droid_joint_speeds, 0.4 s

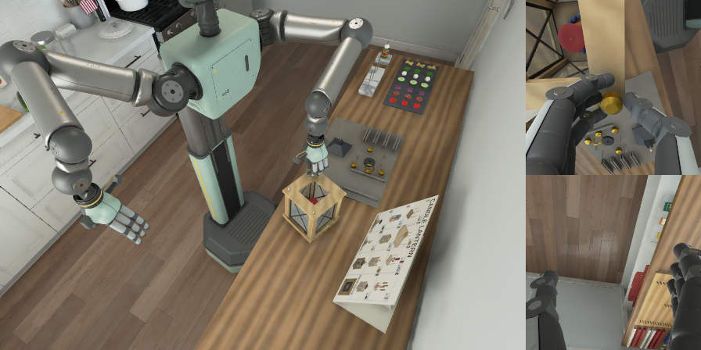R joints 40 138 -49 121 -71 30 67, 202 -593 423, 1 0 -100, 91 41 1, 126, tips 0 -75 145, 23 74 147, 0 74 147, -23 74 147. L joints 99 16 -110 109 -71 2 162, 447 37 224, 1 1 -100, -94 33 0, 23, tips 0 20 145, 23 -8 147, 0 -21 147, -23 -13 147. Torso joints 929. Base. Camera 810 -639 1188, -41 44 -80, 78 62 -6

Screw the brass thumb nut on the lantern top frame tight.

[0.00, 0.00, 0.00, 0.00, 0.00, 0.00, 0.00, 0.00, 0.000, 0.000, 0.000, 0.000, 0.000, 0.000, 0.000, 0.000, 0.000, 0.000, 0.000, 0.000, 0.02, 0.01, -0.04, 0.03, 0.04, -0.01, -0.45, 0.96, 0.000, -0.016, -0.004, 0.000, -0.003, -0.002, 0.000, 0.007, -0.002, 0.000, 0.011, -0.003, 0.000, 0.000, 0.000, 0.000]
